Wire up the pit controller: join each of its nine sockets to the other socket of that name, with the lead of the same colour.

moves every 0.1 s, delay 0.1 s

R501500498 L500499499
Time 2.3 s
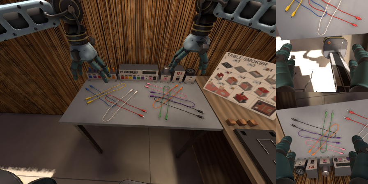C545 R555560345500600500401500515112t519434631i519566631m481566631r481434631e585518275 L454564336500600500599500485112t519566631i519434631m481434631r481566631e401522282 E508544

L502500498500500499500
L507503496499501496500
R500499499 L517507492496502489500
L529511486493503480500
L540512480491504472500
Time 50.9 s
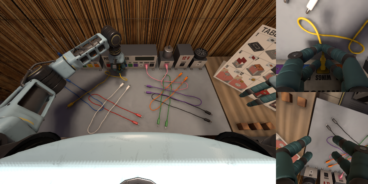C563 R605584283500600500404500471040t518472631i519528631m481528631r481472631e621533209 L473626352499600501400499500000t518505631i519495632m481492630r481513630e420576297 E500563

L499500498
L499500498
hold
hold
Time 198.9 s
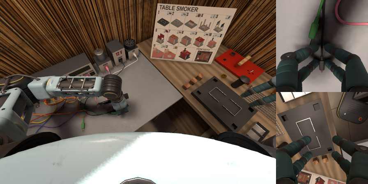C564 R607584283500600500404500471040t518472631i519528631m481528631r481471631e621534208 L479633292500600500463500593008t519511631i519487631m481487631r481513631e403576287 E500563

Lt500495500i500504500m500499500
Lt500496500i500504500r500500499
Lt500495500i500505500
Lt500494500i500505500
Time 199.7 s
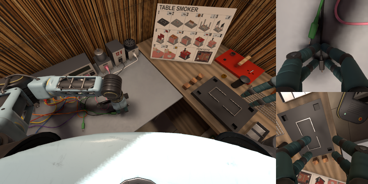C564 R607584283500600500404500471040t518472631i519528631m481528631r481471631e621534208 L479633292500600500463500593000t519505633i519491633m481486632r481513631e403576287 E500563

Lt500472482i500537473m500535478r500466479
Lt500462468i500549449m500547457r500454458
Lt500461464i500550442m500548450r500452452
hold
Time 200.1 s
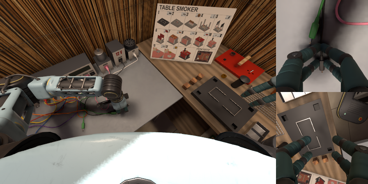C564 R607584283500600500404500471040t518472631i519528631m481528631r481471631e621534208 L479633292500600500463500593000t519502632i519493632m481489631r481510630e403576287 E500563

L499498500
L499488500
L499476500500497500500
L496462502500487500500
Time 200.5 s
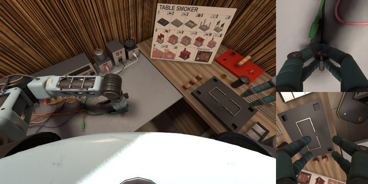C564 R607584283500600500404500471040t518472631i519528631m481528631r481471631e621534208 L479632292500600500463500593000t519502631i519493632m481489631r481510630e403575287 E500563

L491456507500476500500e494481503
L481465516500466500500
L472479525500460500500
L467491529500457500500
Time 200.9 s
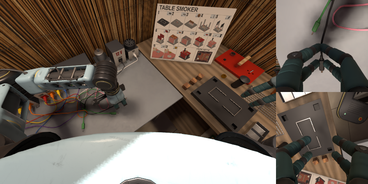C564 R607584283500600500404500471040t518472631i519528631m481528631r481471631e621534208 L476618295500600500441500581000t519502631i519493632m481489631r481510630e400570288 E500563

L466497530500457500500
L467499529500457500500
L469500528500457501500
L469500528500457501500
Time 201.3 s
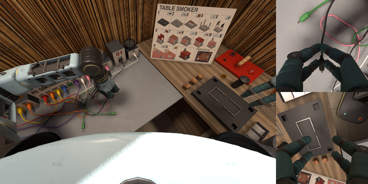C564 R607584283500600500404500471040t518472631i519528631m481528631r481471631e621534208 L465616306501600500407501538000t519502631i519493632m481489631r481510630e392567281 E500563

L468500529501457501500
L466501531501457500500
L465505533501458500500
L465513534501462500500
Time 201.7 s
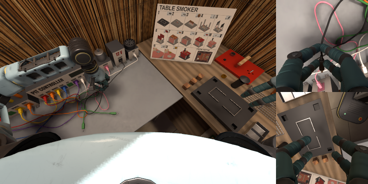C564 R607584283500600500404500471040t518472631i519528631m481528631r481471631e621534208 L453616317500600500401500484000t519502631i519493632m481489631r481510630e388566277 E500563

L468520532501469501500
L475524526501482501500e501501501
L484522517e502502502
L492514509501499500500
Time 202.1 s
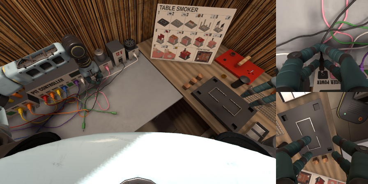C564 R607584283500600500404500471040t518472631i519528631m481528631r481471631e621534208 L442622329500600499416500446000t518502631i519493632m481489631r481510630e388566275 E500563

hold
hold
hold
hold
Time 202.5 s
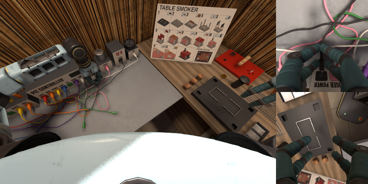C564 R607584283500600500404500471040t518472631i519528631m481528631r481471631e621534208 L440626332500600500417500445000t518502631i519493632m481489631r481510630e388567275 E500563

L500500499
L501500499
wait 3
L497500503500501500500
L494500506499502499500
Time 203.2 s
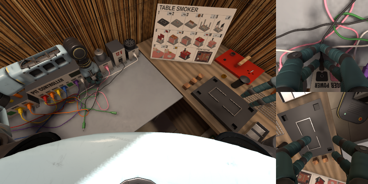C564 R607584283500600500404500471040t518472631i519528631m481528631r481471631e621534208 L440626332500600500416500445000t518502631i519493632m481489631r481510630e388567275 E500563

L494500507
L495500506
L496500505
L496499504
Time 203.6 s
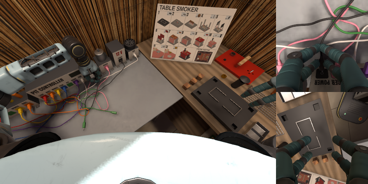C564 R607584283500600500404500471040t518472631i519528631m481528631r481471631e621534208 L438626334501600499415500447000t518502631i519493632m481489631r481510630e388567276 E500563

L497499503
hold
hold
hold
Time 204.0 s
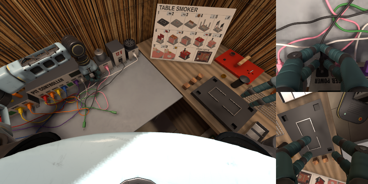C564 R607584283500600500404500471040t518472631i519528631m481528631r481471631e621534208 L438626335501600499415500447000t519502631i519493632m481489631r481510630e388567277 E500563

L497500503
L496500504
L495500506
L494500508
L493500509
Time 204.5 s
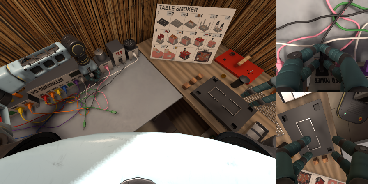C564 R607584283500600500404500471040t518472631i519528631m481528631r481471631e621534208 L437626336501600499415500447000t519502631i519493632m481489630r481510630e389567277 E500563

L492500510
hold
hold
L497501504
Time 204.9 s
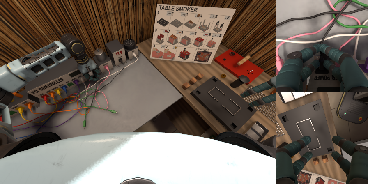C563 R607584283500600501404500471040t518472631i519528631m481528631r481471631e620534209 L436626337501600499415500447000t519502631i519493632m481489630r481510630e389567278 E500563

L499501501
L500501498
L502501497
hold
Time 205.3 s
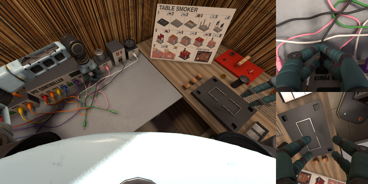C564 R607584283500600500404500471040t518472631i519528631m481528631r481471631e621534208 L437626337501600499415500447000t519502631i519493632m481489630r481510630e389567277 E500563

L501500497
hold
hold
hold
Lt500467471i500547450m500545458r500456459
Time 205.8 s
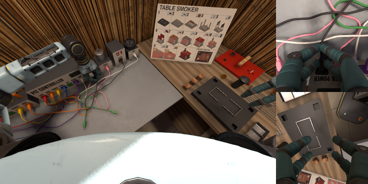C564 R607584283500600500404500471040t518472631i519528631m481528631r481471631e621534207 L437626336501600499416500446000t518502631i519493632m481489630r481510630e389567276 E500563

L501499497t500487488i500528478m500527482r500475483
L501498497t500515499i500493497m500496499r500505499
L501496497t500525500i500478499m500483500r500518501
L502486496t500525501i500475501m500481501r500520501
L505475495500502501500t500514501i500482501
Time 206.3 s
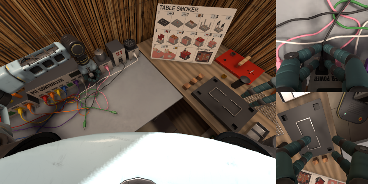C564 R607584283500600500404500471040t518472631i519528631m481528631r481471631e621534207 L437626335501600499415500447010t518515630i519489630m481485630r481515630e389567276 E500563

L518472488500514501500i500493500m500494500r500507500
L533476481500528500500m500499500r500501500
L541485477500539500500m500501500
L543493476500544500500
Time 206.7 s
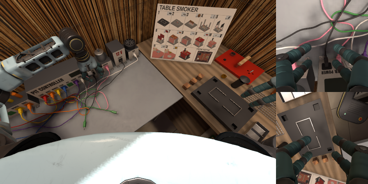C564 R607584283500600500404500471040t518472631i519528631m481528631r481471631e621534208 L443617332500600500408500461041t518529631i519472631m481471631r481529631e389565278 E500563

L541498477500546500500
L540499479500547500500e515502516
L539499480500546499500e517501517
L539500479499546499500e519501518
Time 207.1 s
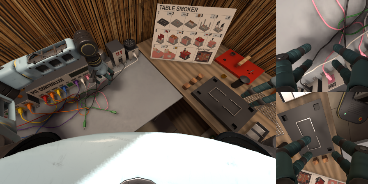C564 R607584283500600500404500471040t518472631i519528631m481528631r481471631e621534208 L458615324499600500401499517041t518529631i519472631m481472631r481529631e394566283 E500563

L541500477499545500500
L543500476500543500500
L539499478500535499500
L531499482500525499500
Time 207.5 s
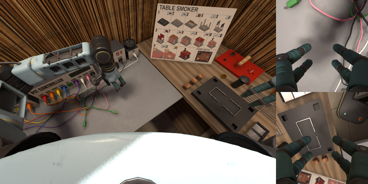C564 R607584283500600500404500471040t518472631i519528631m481528631r481471631e621534208 L474615316499600500427499568041t518529631i519472631m481472631r481529631e402567290 E500563

L518500489500514499500
L507500495
L501500498
hold
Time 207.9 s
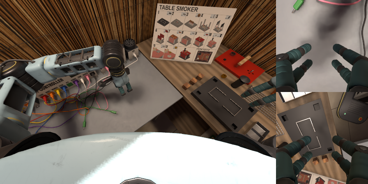C564 R607584283500600500404500471040t518472631i519528631m481528631r481471631e621534208 L482615311500600500445500583041t518529631i519472631m481472631r481529631e408568294 E500563

hold
B500500501
B500501506
B501502517
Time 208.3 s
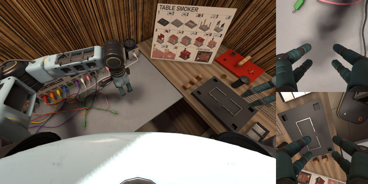C564 R607584283500600500404500471040t518472631i519528631m481528631r481471631e621534207 L482615311500600500444500583041t518529631i519472631m481472631r481529631e408568294 E500563

B501504530
B502506542
B502508552
B502509561
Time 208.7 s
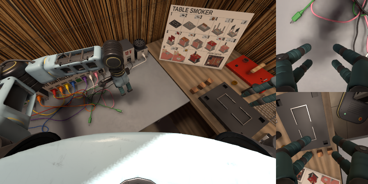C564 R607584283500600500404500471040t518472631i519528631m481528631r481471631e621534205 L482615311500600500444500583041t518529631i519472631m481472631r481529631e409568295 E500563

B502510567
B503510572
B503511575
B502511576
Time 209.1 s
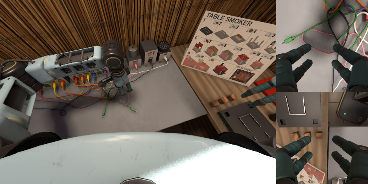C564 R607584283500600500404500471040t518472631i519528631m481528631r481471631e621534204 L482615311500600500444500583041t518529631i519472631m481472631r481529631e410568296 E500563

B502510574
B502510570
B502509564
B502508557
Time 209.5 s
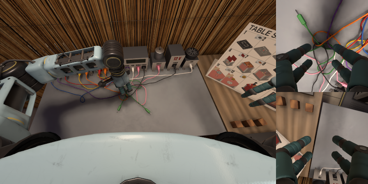C564 R607584283500600500404500471040t518472631i519528631m481528631r481471631e621534204 L482615311500600500444500583041t518529631i519472631m481472631r481529631e410568296 E500563

B502507548
B502505537
B501503525
B500502512
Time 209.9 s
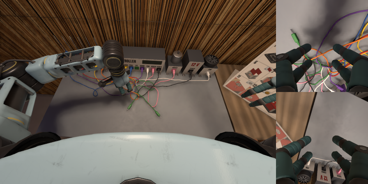C564 R607583283500600500404500471040t518472631i519528631m481528631r481471631e621534206 L482615311501600500444500583041t518529631i519472631m481472631r481529631e409568294 E500563

hold
hold
hold
hold
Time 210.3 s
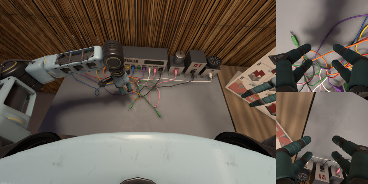C564 R607584283500600500404500471040t518472631i519528631m481528631r481471631e621534208 L482615311500600500444500583041t518529631i519472631m481472631r481529631e408568294 E500563

hold
hold
hold
L501500498500501500500
L509500494500506500500
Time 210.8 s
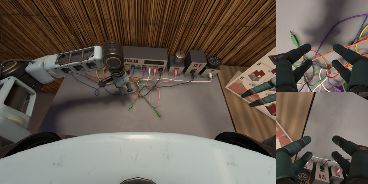C564 R607584283500600500404500471040t518472631i519528631m481528631r481471631e621534208 L482615311500600500444500583041t518529631i519472631m481472631r481529631e408568294 E500563

L519500489500513500500
L530500483500524500500
L537500479500533500500
L539500478500539500500
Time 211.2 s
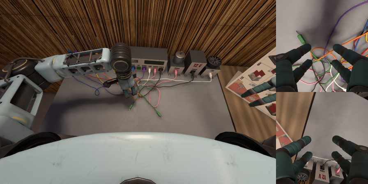C564 R607584283500600500404500471040t518472631i519528631m481528631r481471631e621534208 L490615307500600500463500593041t518529631i519472631m481472631r481529631e413568296 E500563

L537501478500542499500
L535501479500543499500
L534502480500543499500
L535504480500543499500
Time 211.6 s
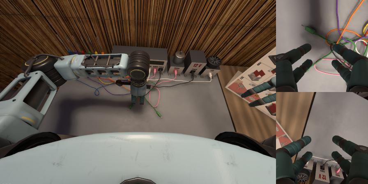C564 R607584283500600500404500471040t518472631i519528631m481528631r481471631e621534208 L504616299500600500515500599041t518529631i519472631m481472631r481529631e426569301 E500563

L535507480500542499500
L536511479500541499500
L536515479500539499500
L532516481501531499500
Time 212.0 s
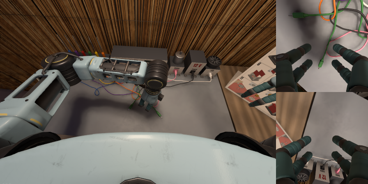C564 R607584283500600500404500471040t518472631i519528631m481528631r481471631e621534208 L517619292500600499563501577041t518529631i519472631m481472631r481529631e440568303 E500563

L524514485501522499500
L514509491500512499500
hold
hold
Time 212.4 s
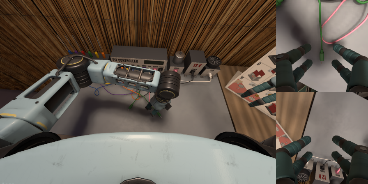C564 R607584283500600500404500471040t518472631i519528631m481528631r481471631e620534208 L525624287500600500581500558041t518529631i519472631m481472631r481529631e450569302 E500563

hold
hold
hold
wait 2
L498499499
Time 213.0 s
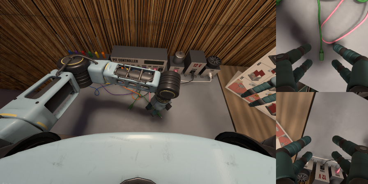C564 R607584283500600500404500471040t518472631i519528631m481528631r481471631e620534208 L526624287500600499582500558041t518529631i519472631m481472631r481529631e450570302 E500563

hold
hold
hold
L499508498502499502500t500495500i500504500m500505500r500496500
L499516496504498503500
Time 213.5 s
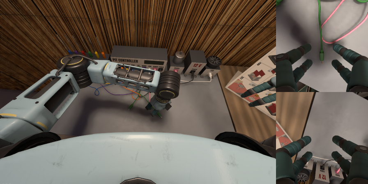C564 R607584283500600500404500471040t518472631i519528631m481528631r481471631e621534208 L526624287500600499581500558041t518529631i519472631m481472631r481529631e450570302 E500563

L500520495506498504500t500495500i500504500m500505500r500496500
L500518496506499504500t500495500i500504500m500505500r500496500
L500513498506500504500t500495500i500504500m500505500r500496500
L499508498505500503500t500495500i500504500m500505500r500496500
